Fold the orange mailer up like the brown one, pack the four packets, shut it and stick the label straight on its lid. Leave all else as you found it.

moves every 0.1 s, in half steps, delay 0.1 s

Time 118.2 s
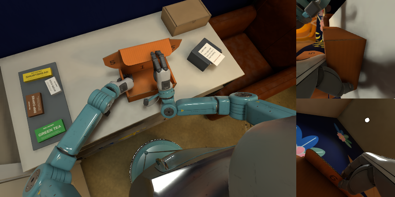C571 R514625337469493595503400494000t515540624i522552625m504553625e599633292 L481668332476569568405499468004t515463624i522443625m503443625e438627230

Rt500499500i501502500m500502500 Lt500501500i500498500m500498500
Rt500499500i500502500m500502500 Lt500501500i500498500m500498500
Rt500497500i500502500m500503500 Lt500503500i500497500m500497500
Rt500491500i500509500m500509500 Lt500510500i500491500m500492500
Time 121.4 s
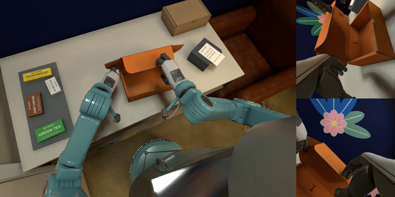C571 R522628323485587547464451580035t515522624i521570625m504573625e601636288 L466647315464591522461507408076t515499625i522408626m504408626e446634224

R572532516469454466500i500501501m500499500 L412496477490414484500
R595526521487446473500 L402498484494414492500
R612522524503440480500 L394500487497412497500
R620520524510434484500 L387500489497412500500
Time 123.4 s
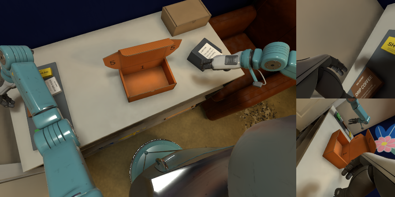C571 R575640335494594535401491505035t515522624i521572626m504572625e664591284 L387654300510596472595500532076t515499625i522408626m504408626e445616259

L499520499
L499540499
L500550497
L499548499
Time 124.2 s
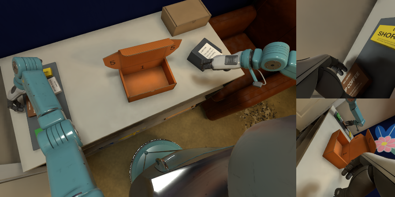C571 R575640335494594535401491505035t515522624i521572626m504572625e664591284 L387669299510596472595499532076t515499625i522408626m504408626e446617259

L500500500
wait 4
L499498499
hold
hold
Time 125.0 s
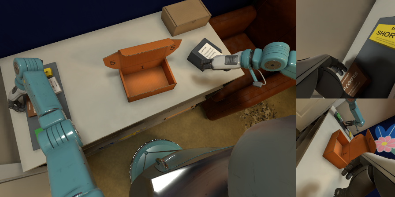C571 R575640335494594535401491505035t515522624i521572626m504572625e664591284 L387669300510596472595500532076t515499625i522408626m504408626e446617259

hold
Lt500497500i500504500m500504500
hold
Li500505500m500505500
Lt500497500i500505500m500505500
Li500505500m500505500
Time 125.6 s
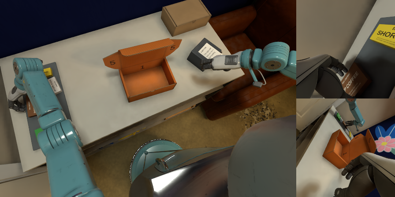C571 R575640335494594535401491505035t515522624i521572626m504572625e664591284 L387669299510596472595500532069t515497625i522412625m504412626e446617259

Li500505500m500505500
Lt500497500i500505500m500505500
Li500505500m500506500
Lt500497500i500505500m500506500
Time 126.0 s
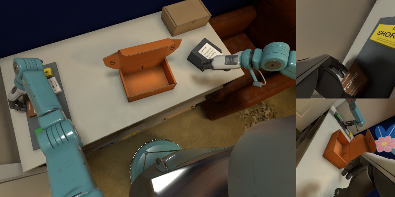C571 R575640335494594535401491505035t515522624i521572626m504572625e664591284 L387669299510596472595500532060t515494625i521418625m504419626e446617259

Lt500497500i500505500m500506500
Lt500502500i500505500m500501500
Li500505500
Lt500500499i500501500m500502499
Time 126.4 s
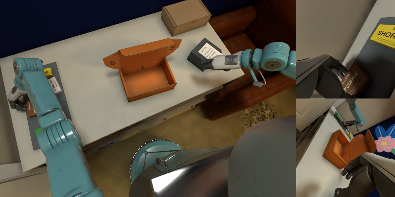C571 R575640335494594535401491505035t515522624i521572626m504572625e664591284 L387669299510596472595500532056t515494625i521423626m504423626e446617259

Lt500494500i500502500m500503499
Lt501488500i500504499m500504499
Lt500487500i500506499m500505499
hold
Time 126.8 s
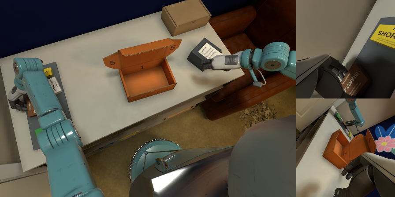C571 R575640335494594535401491505035t515522624i521572626m504572625e664591284 L387669299510596472595500532054t516492625i521424625m504424625e446617259

Lt500488499i499508499m500507499
hold
hold
Li500507499
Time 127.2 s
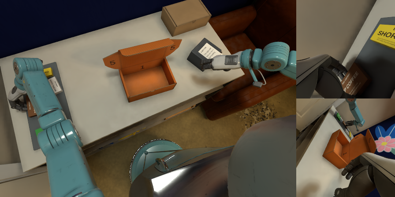C571 R575640335494594535401491505035t515522624i521572626m504572625e664591284 L387669299510596472595500532053t515492624i521424625m504425626e446617259

L500482500
L500444500
L501414501500502500500
L510406501500506500500
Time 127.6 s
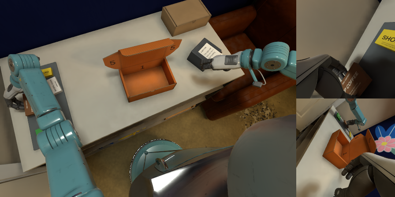C571 R575640335494594535401491505035t515522624i521572626m504572625e664591284 L387662300510596473595500531053t515492624i521425625m504425626e446617259

L528422503499520501500
L558448507499544501500e509540460
L588472511500566500500
L610490514499580499500
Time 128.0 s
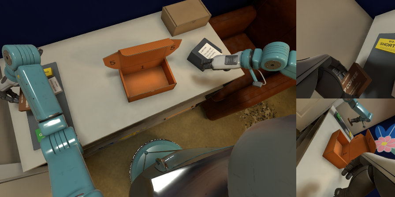C571 R575640335494594535401491505035t515522624i521572626m504572625e664591284 L395647301502596471600501509053t515492624i521425625m504425626e446621255

L620498516499588499500
L623500516499592499500
R500500500 L622500514499592499500
L622500514499592499500e504524445
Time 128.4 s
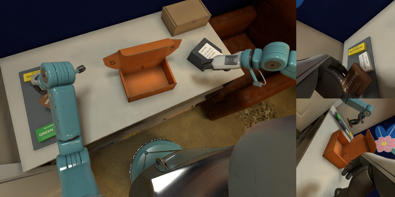C571 R575640335494594535401491505035t515522624i521572626m504572625e664591284 L423646305482595477580501441053t515492624i521425625m504425626e453635238

L622502514500592497500
L622502514500592497500
L622500517499590499500
L620500521499590499500
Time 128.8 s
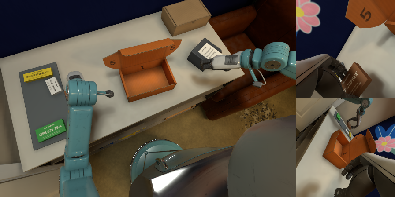C571 R575640335494594535401491505035t515522624i521572626m504572625e664591284 L448646308471595492526500404053t515492624i521425625m504425626e453637230

L622500526500586497500
L623500533500582497500
L623500541500580497500
L624500548500576497500
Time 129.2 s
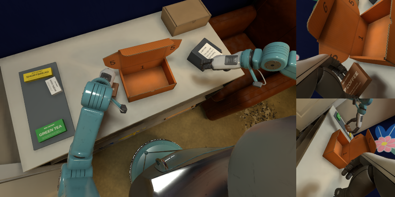C571 R575640335494594535401491505035t515522624i521572626m504572625e664591284 L470646315471595507473499404053t515492624i521425625m504425626e453637231

L624498551500574497500
L624498554500574497500
L623498555500572497500
L623498555500572497500t499487499
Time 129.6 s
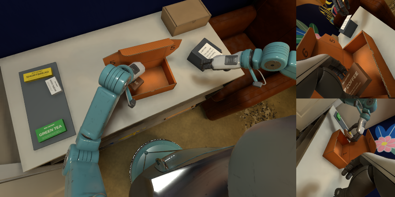C571 R575640335494594535400491505035t515522624i521572626m504572625e664591284 L499645327480596522423499436053t515492624i521425625m504425626e458632249

L612510550501564499500e518454578
L583534538501544499500e501458555
L548556526500524497500e506482523
L523570514500510497500
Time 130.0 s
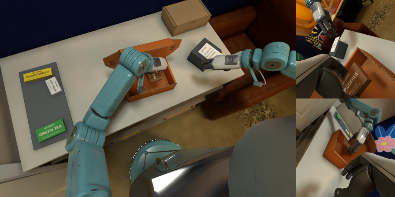C571 R575640335494594535401491505035t515522624i521572626m504572625e664591284 L517650335488596527406499465053t515492624i521425625m504425626e460625260

L510574507
L503572503
L500562500
L499546499
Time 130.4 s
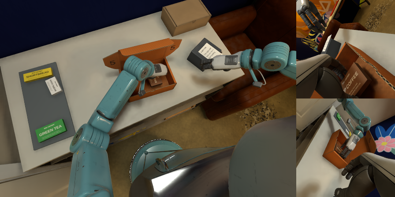C571 R575640335494594535401491505035t515522624i521572626m504572625e664591284 L519665336490596528405500467053t515492624i521425625m504425626e463628258

L500530500
L499514501
hold
hold
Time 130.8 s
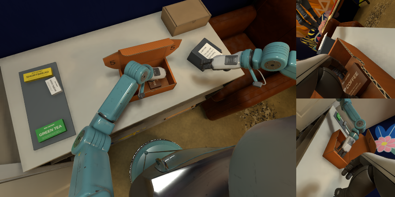C571 R575640335494594535401491505035t515522624i521572626m504572625e664591284 L519670336490596528406500467053t515492624i521425625m504425626e464629257

Le506506497
Le520514492
Le533520487
Le537520486
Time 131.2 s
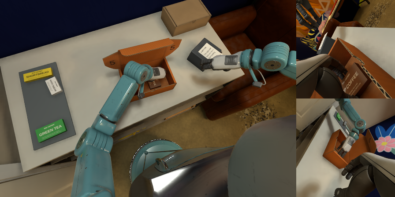C571 R575640335494594535401491505035t515522624i521572626m504572625e664591284 L519670336490596528406500467053t515492624i521425625m504425626e466631256

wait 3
Lt500492500i500504499m500504499
Lt500498500i500501500m500501500
Lt500501500i500499500m500499500
Lt500501500i500498500m500498500
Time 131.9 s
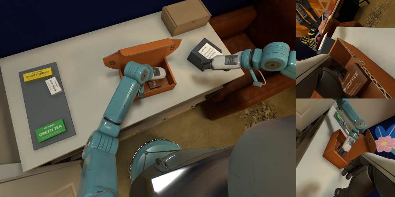C571 R575640335494594535401491505035t515522624i521572626m504572625e664591284 L519670336490596528406500467054t515493624i521424625m504424626e470633254

Lt500501500i500498500m500498500
Lt500502500i500497500m500497500
Lt500506500i500491500m500491500
Lt500508500i500487500m500486500
Lt500504500m500489499
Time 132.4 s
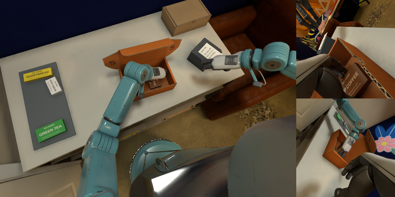C571 R575640335494594535401491505035t515522624i521572626m504572625e664591284 L519670336490596528406500467066t515498624i521417625m503417626e470633254

Lt500499500
hold
Lt500497500m501499500
L500488500
L501452499e475480517
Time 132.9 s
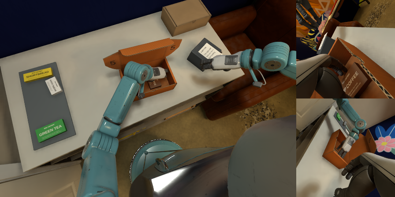C571 R575640335494594535401491505035t515522624i521572626m504572625e664591284 L519670336490596528406500467075t515499624i521409625m504409625e470633254

L500418497e455464531
L497408494e460464531
L483418489499494499500e462472518
L449442474499482499500
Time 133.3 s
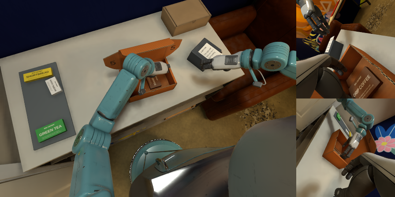C571 R575640335494594535401491505035t515522624i521572626m504572625e664591284 L519656336490595528406500467074t515498624i521409625m504408625e464628259

L415468460500472500500
L394486450500464500500
L384494449500462500500
L380496448499460501500
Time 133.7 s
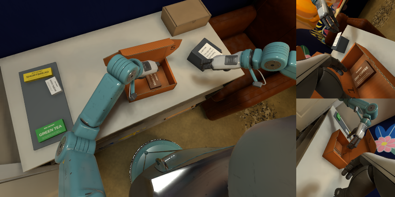C571 R575640335493594535401491505035t515522624i521572626m504572625e664591284 L500647326485596525415501447074t515498624i521409625m504408625e448628246

L380496448499460501500
L381496446500458500500
L383498445500458500500
L383498442499454501500e458484409
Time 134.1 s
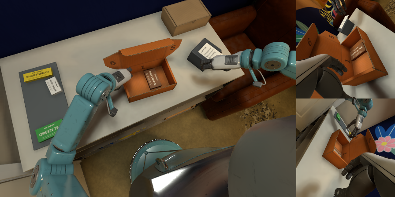C571 R575640335493594535401491505035t515522624i521572626m504572625e664591284 L477646316479596520432501427074t515498624i521409625m504408625e438627232

L384498438499450501500e466482409
L388500433500446500500e472478407
L390500432500444500500e480476409
L390500429499440501500
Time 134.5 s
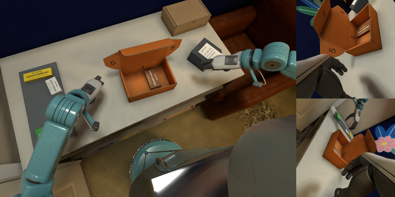C571 R575640335493594535401491505035t515522624i521572626m504572625e664591284 L450646300473596510467501406074t515498624i521409625m504408625e429621207

L391502428499438501500
L391502428499438501500
L391502428499440501500
L391504428499440501500e523502449
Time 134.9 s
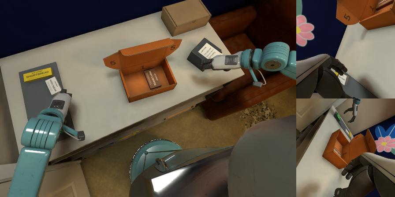C571 R575640335493594535401491505035t515522624i521572626m504572625e664591284 L427646284471596497511501401074t515498624i521409625m504408625e430617191

L404516435499446499500
L436542456499462499500
L466556477499480501500
L489538491
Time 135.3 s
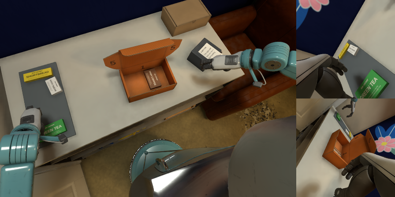C571 R575640335494594535401491505035t515522624i521572626m504572625e664591284 L410651272474596488543500410074t515498624i521409625m504408625e436620185

L497514497
hold
hold
L503522500
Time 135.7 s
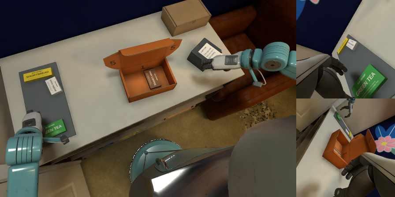C571 R575640335494594535401491505035t515522624i521572626m504572625e664591284 L409654272473596487544500410074t515498624i521409625m504408625e436621184

L506544500
L506552500
L503548500
L503544500
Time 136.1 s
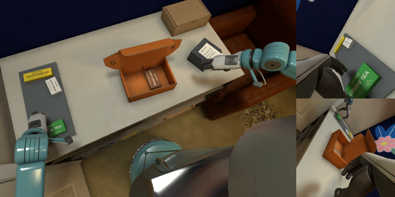C571 R575640335494594535401491505035t515522624i521572626m504572625e664591284 L410663272474596487544500410074t515498624i521409625m504408625e440624184

L501538499
L500524500
hold
hold
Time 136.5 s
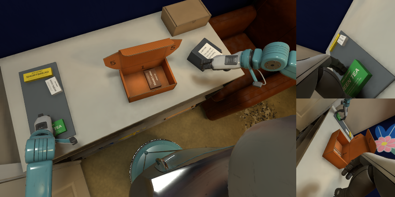C571 R575640335494594535401491505035t515522624i521572626m504572625e664591284 L410669272473596487544500410074t515498624i521409625m504408625e442625184

hold
Lt500494500i500505500m500505500
hold
Li500505500m500505500
Lt500495500i500505500m500505500
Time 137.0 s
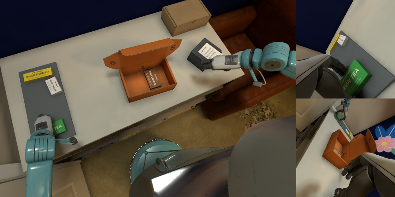C571 R575640335494594535401491505035t515522624i521572626m504572625e664591284 L410669272473596487544500410066t515493624i521413625m504412625e442625184

Lt500495500i500505500m500505500
Lt500495500i500505500m500505500
Lt500496500i500505500m500505500
Lt500496500i500505500m500505500
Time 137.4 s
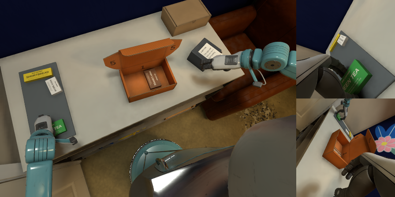C571 R575640335494594535401491505035t515522624i521572626m504572625e664591284 L410669272473596488544500410055t515488624i521418625m505419625e442625184

Lt500501500i500505500m499500500
Li500501500
Lt500495500i500502500m500501500
Lt501489499i500504499m500504499
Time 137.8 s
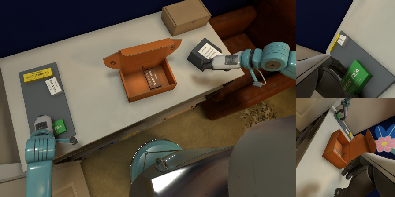C571 R575640335494594535401491505035t515522624i521572626m504572625e664591284 L410669272473596488544500410054t515489624i521420625m504419625e442625184

Lt501486499i500507499m500505499
Lt501488499
Lt500488499i500508500m500505500
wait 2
Li500508499e511510503
Le535532510
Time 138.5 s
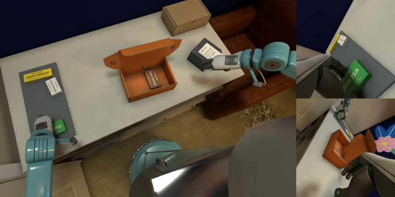C571 R575640335494594535401491505035t515522624i521572626m504572625e664591284 L410669272473596488544500410051t515486624i521420626m504420626e443626184

Le555546518
Le564548524
Le565546531
Le564542535
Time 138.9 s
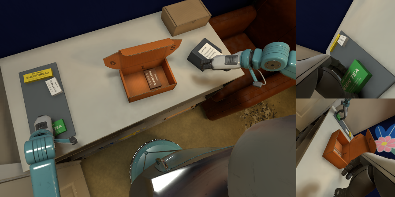C571 R575640335494594535401491505035t515522624i521572626m504572625e664591284 L410669272474596488544500410051t515486624i521421625m504420626e455635189

Le565538540
Le554528537
hold
hold
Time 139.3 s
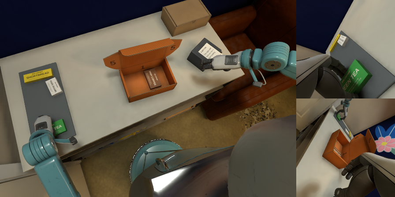C571 R575640335494594535401491505035t515522624i521572626m504572625e664591284 L410669272474596488544500410051t515486624i521421625m504420626e465641195

hold
L500458500
L501418501
L506404506500502500500
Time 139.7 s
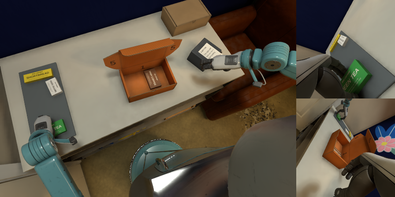C571 R575640335494594535401491505035t515522624i521572626m504572625e664591284 L410663272473596488544500410051t515486624i521421625m504420626e462641196

L518414513500510500500
L545438531499526499500
L573462551499540499500
L595482567500552500500e491502531
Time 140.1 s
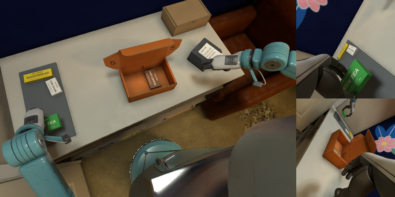C571 R575640335494594535401491505035t515522624i521572626m504572625e664591284 L417648277472596491532500405051t515486624i521421625m504420626e455639202

L606494575500560500500e494502537
L612498578500564500500e493500544
L612500578501564499500e490500552
L613500579501564499500e491498562
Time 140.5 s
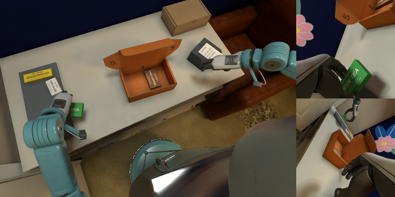C571 R575640335494594535401491505035t515522624i521572626m504572625e664591284 L436646291470595501494499400051t515486624i521421625m504420626e454639208

L614498578500564497500e496496572
L616498574500564497500e503494576
L617498569501564499500e511492579
L617498567501562499500e517490582
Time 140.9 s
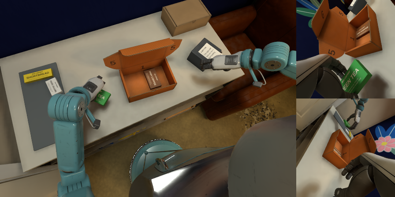C571 R575640335494594535400491505035t515522624i521572626m504572625e664591284 L463646309475596516445499416051t515486624i521421625m504420626e454638227

L620498564501562499500e524486586
L623498561500562497500e531482588
L619502560500560497500e537478585
L596520548501546499500e528482559
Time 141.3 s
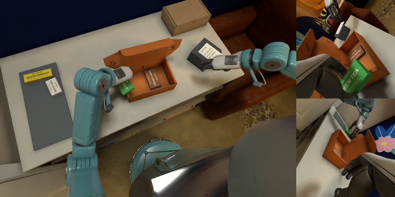C571 R575640335494594535400491505035t515522624i521572626m504572625e664591284 L489645323485596525414499449051t515486624i521421625m504420626e459634246

L569544533501530499500e508488531
L538564518501516499500e503500503
L514576509
L504576501
